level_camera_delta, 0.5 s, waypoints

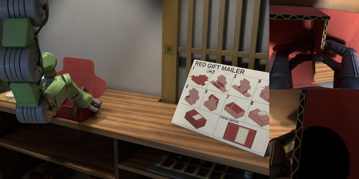R -204 547 1390, 37 70 61, -88 4 48, 7, tips 18 -12 129, 18 11 128, -18 10 127, -18 -12 128. L -402 554 1468, -1 96 27, -89 -13 45, 0, tips 18 9 130, 18 -7 131, -18 -10 130, -18 5 130. Base. Camera 572, 0 31 95, 100 2 0

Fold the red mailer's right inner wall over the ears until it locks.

R501519499505500496497t500501500i500498499m500499500r500503499 L500500500501500500500t500496497i500503499m500506497r500493495 B500500500
